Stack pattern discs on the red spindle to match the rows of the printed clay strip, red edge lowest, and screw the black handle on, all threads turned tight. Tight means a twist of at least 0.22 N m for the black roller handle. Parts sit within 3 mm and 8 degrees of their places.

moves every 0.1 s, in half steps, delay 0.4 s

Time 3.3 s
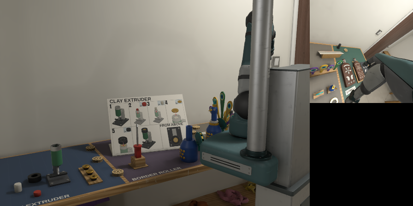C511 R650536644500600500544500590072t515488623i516605624m506544575e603474537

hold
B500500503
B500500509
B500500517
B500500524
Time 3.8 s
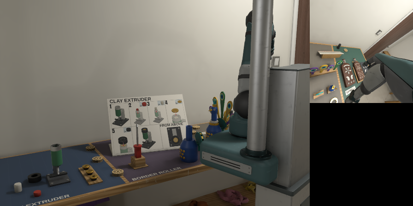C511 R650536644500600500544500590072t515488623i516605624m506544575e603474537

B500500531
R497500500 B500500538
B500500545
B500500551
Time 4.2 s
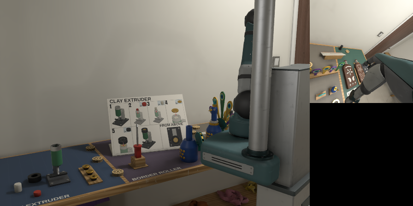C511 R645536646500600500541500591072t515488623i516605624m506544575e601474537

B500500557
B500500562
B500500567
B500500571
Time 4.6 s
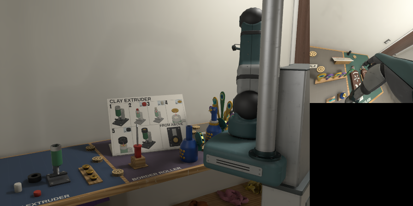C511 R625536650500600500529500596072t515488623i516605624m506544575e596474537

B500500575
R497500500 B500500578
B500500580
B500500582
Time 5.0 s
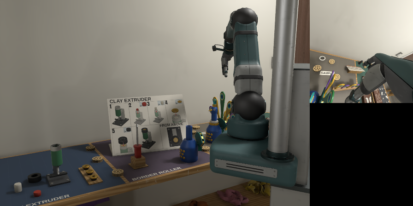C511 R594536653500600500510500599072t515488623i516605624m506544575e588474537

B500500584
B500500584
B500500584
B500500584
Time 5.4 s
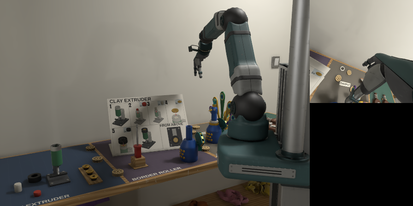C511 R555536648500600500486500599072t515488623i516605624m506544575e577474534

B500500582
B500500580
B500500577
B500500574
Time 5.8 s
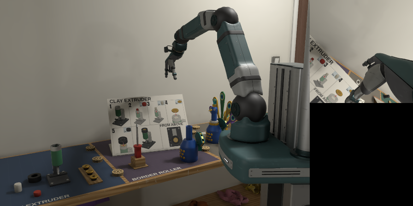C511 R517536633500600500462500592072t515488623i516605624m506544575e567474527

B500500569
B500500564
B500500559
R500498500 B500500555
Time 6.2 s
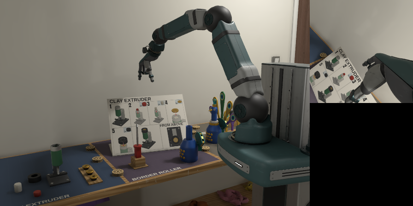C511 R486536610500600500441500581072t515488623i516605624m506544575e559474519

B500500549
R502500501 B500500542
B500500535
B500500528
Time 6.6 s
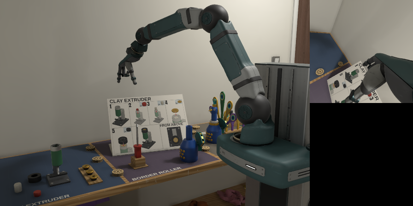C511 R465536587500600500427500568072t515488623i516605624m506544575e554474512

B500500521
R500500500 B500500514
R502500501
B505500501
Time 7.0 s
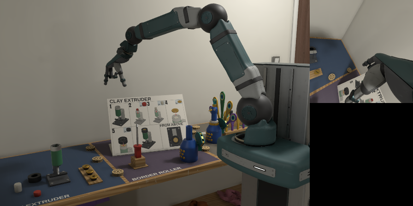C511 R455536571500600500419500559072t515488623i516605624m506544575e552474506

B517500499
B531500500
B543500500
B552500500
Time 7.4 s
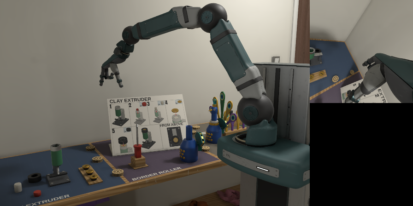C511 R452536566500600500417500556072t515488623i516605624m506544575e551474504

B558500500
B561500500
B561500500
B558500500
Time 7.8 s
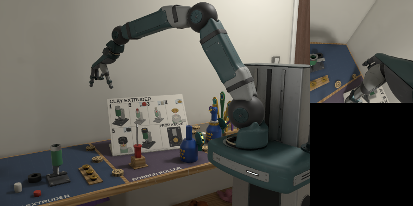C511 R440536557500600500417500556072t515488623i516605624m506544575e542474497

B551500500
B541500500
B529500500
B516500500
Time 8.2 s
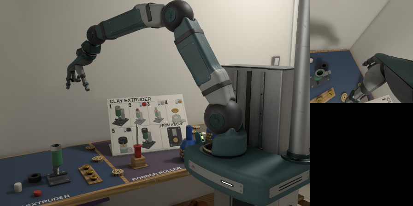C511 R418536542500600500417500556072t515488623i516605624m506544575e520474482

R503498502
hold
hold
hold
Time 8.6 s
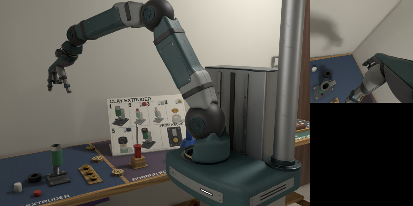C511 R405536533500600500417500556072t515488623i516605624m506544575e505474472

hold
hold
hold
R500510510503498500500t500511501i500489501
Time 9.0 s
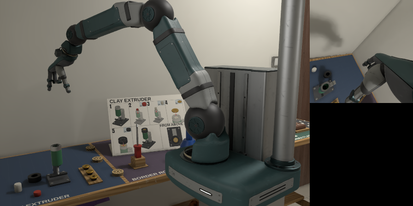C511 R405536533500600500417500556072t515488623i516605624m506544575e504474471

R501524521506496499500
R503546540511492498500t500514501i500487501
R505560554517488498500t500504501i500495501
R506572565520486497500t500518501i500481501m500500497
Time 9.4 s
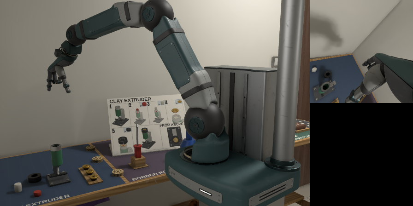C511 R405536533500600500417500556071t515488623i516605624m506544575e504474471

R506576568522486497500t500504500i500496500m500500499
R506578568522486497500t500499499
R506576568524486495500t500498499i500501499m500500501
R505576569524486495500t500499499i500502499m500500501
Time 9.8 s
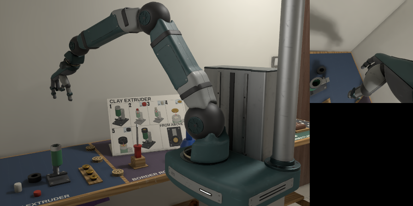C511 R405547543501600510413496550051t515502625i516590626m506544575e502476475

R505578566522486494500
R506578568523488493500
R506578568523488493500
R506578568523488493500
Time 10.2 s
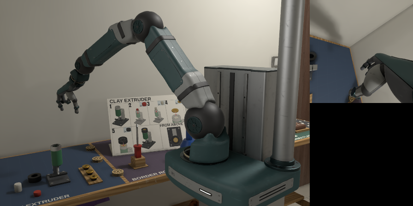C511 R406563558503596526408492539043t515506625i516584626m506544574e497482482

R505576566525486494500
R506578568524488491500
R506578568524488491500
R505578566524488491500
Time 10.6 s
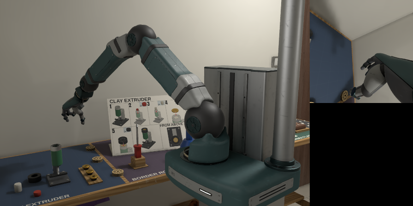C511 R408580574504591542405491529044t515506624i516587625m506544574e491491492

R506578568524488491500
R506574562523490490500
R505566554520490490500
R504546538515494494500
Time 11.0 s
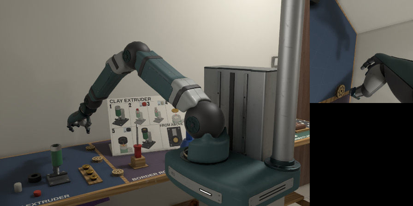C511 R409597589506581558402494518044t515506624i516587625m506544574e486504501

R503528522510496497500
R503512510506498499500
R500506503
hold
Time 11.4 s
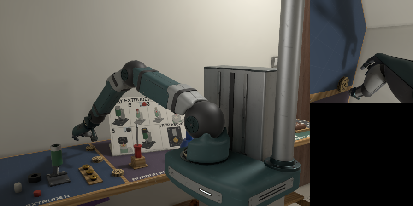C511 R410612602507571570401499510044t515506624i516587625m506544574e483520510

R500500500
hold
hold
hold
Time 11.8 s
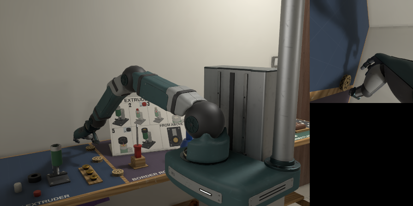C511 R410615604506568573400500509044t515506624i516587625m506544574e483525511

R504512508t500501500i500499500
R508526519501502498500
R512540527500504500500
R513544530500504500500
R509538524
R504524515500502500500
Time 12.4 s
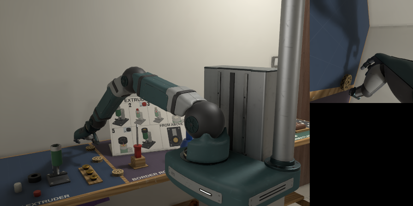C511 R411616605507568573400500510044t515507624i516586625m506544574e483526512

R502510507
hold
hold
R500500500
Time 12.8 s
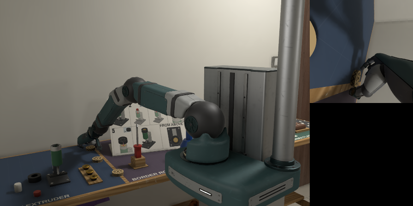C511 R413625611509568572401500512043t515507624i516586625m506544574e483536515

Rt500506500i500493500
Rt500512500i500487500
Rt500512500i500487500
Rt500510500i500490500
Rt500499500i500499500
Rt500503499i500495499m500500498
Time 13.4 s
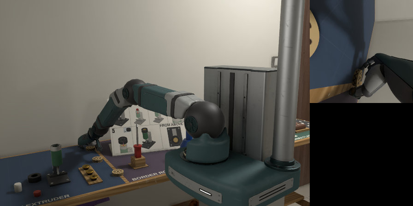C511 R413626612509568572401500512041t515508624i516584625m506544574e483538515

Rt501509498i501490498m500500497
Rt501512498i501489498m500500497
R500496500t501514498i501487498m500500497
R504486495m500500497
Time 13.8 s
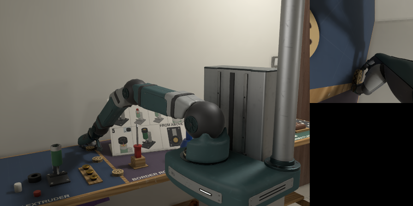C511 R413625611509568572401500512029t515516625i515575625m506544574e483538515

R508472486m500500497
R518454466m500500497
R530444447500498500500
R540440435m500500497
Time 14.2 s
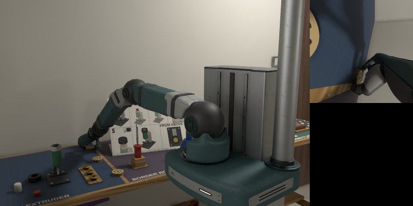C511 R413625612509568572401500512027t515517624i515574625m506544571e483538515

R544438428500498500500
R547438428m500500497
R550440427498498499500
R554440433
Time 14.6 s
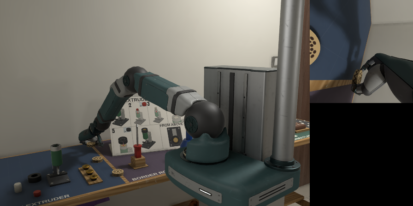C511 R417617605508568573401500512027t515517624i515574625m506544567e485523512

R560438438m500501499
R567440445498502499500
R572442452498504499500
R577442458500506500500
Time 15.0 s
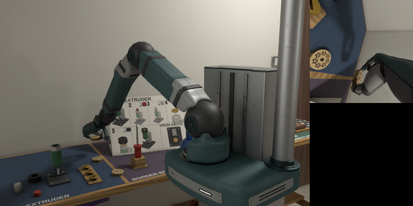C511 R426604589507568573401500510027t515517624i515574625m506544564e491502504

R581442463500508500500
R582442464498508499500
R582444464498510499500
R587450465498510499500
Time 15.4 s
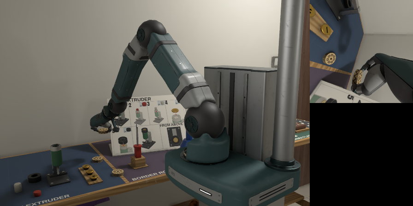C511 R440591577508568573401500512028t515517624i515574625m506545563e501485493

R588458464498510499500
R585476461500510500500
R576492462500510500500
R555504474
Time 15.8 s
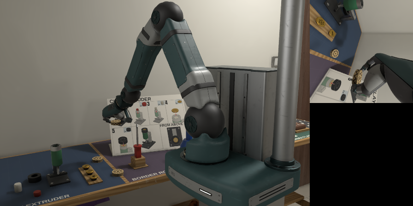C511 R457578568512568572401500517028t515517624i515574625m506545563e514474481

R532510484498504499500
R518510493
R510506497
Rt500513499i502487498
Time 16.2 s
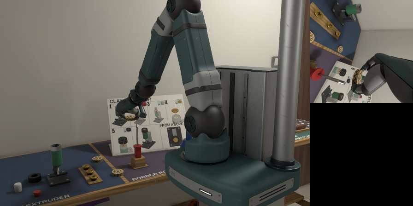C511 R474572559517568571403499524028t515517624i515574625m506545563e524467469

R502500501500500500500
hold
hold
hold
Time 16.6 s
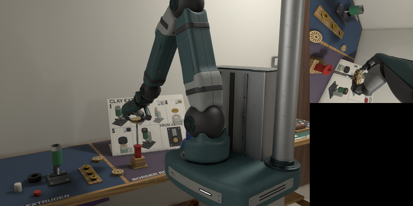C511 R479574557519568571403500526028t515517624i515574625m506545563e526467467

hold
hold
R501504498
R502510497
R502512497
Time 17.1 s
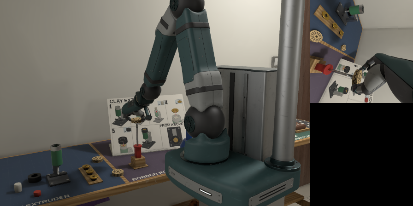C511 R479574557519568571403500526028t515516625i516573625m506545563e526467467

R501510498
R500508500
R500506500
R500504500
hold
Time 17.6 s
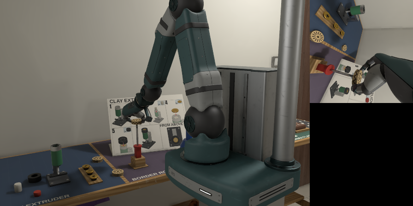C511 R479576556519568571403500526028t515516625i516573625m506545563e525467468

hold
hold
R500510500
R500522500
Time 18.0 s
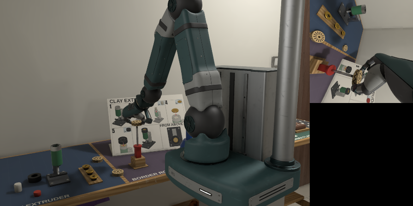C511 R479577556519568570403500526028t515516625i516573625m506545563e524468469

R500542500
R500558500
R500566500t502514498
R500568500
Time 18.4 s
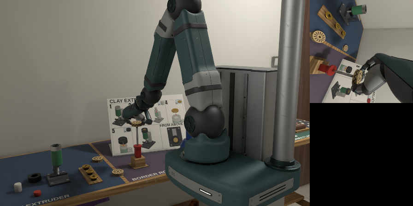C511 R479579556519568571403500526028t515516625i516573625m506545563e524468470

R500560500
R498548499
R498532499
R500520500
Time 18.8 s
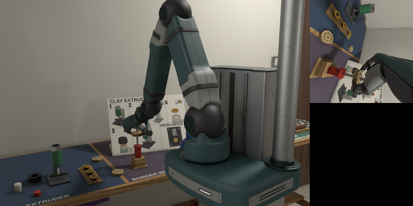C511 R479591556519568570403500526028t515516625i516573625m506545563e518472480

R500510500
hold
hold
Rt501510498i501490498
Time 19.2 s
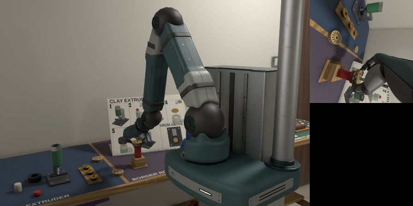C511 R479601556519568570403500526028t515516625i516573625m506545563e513478489

Rt500503500i500497500
Rt500499500i500501500
Rt500497500i500503500
Rt500495500i500505500
Rt500489500i500513500m500499505
Rt500492500i500511500m500498507
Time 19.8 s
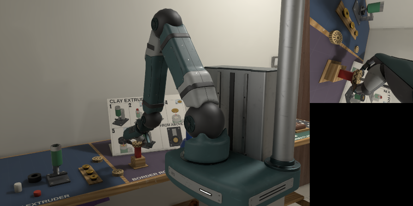C511 R479601556519568571403500526029t515515625i516574626m506545563e512479490

Rt500496500m500498508
R501498498m500500506
R499486494m500501504
R498468489500498500500
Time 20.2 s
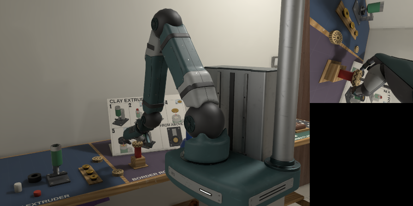C511 R479601556519568571403500526041t515508625i515584626m506544566e512479490

R498438486
R500414493m500500501
R504402511500502500500
R504404531500504500500
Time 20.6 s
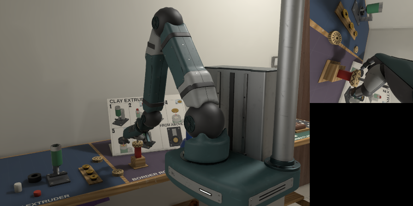C511 R479599556519568571403500526045t515506625i516587626m506543573e512478489

R492412544500504500500
R482424544
R481444535
R487464523
